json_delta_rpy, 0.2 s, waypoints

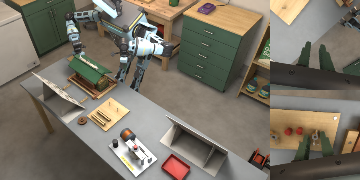R 395 -276 27, 0 0 -100, -30 95 -1, 24. L 403 368 316, 0 0 -100, -84 -54 0, 20. Base. Camera 1304 1346 1440, -50 -49 -72, -68 73 -3

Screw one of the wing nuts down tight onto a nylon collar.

{"right": {"position": {"x": 0.0, "y": 0.0, "z": -5.0}, "rotation": {"roll": 0.0, "pitch": -0.1, "yaw": 0.0}}, "left": {"position": {"x": -0.1, "y": 0.1, "z": -0.4}}, "base": {"forward": 0.3, "left": 0.1, "turn_left": 0.0}}
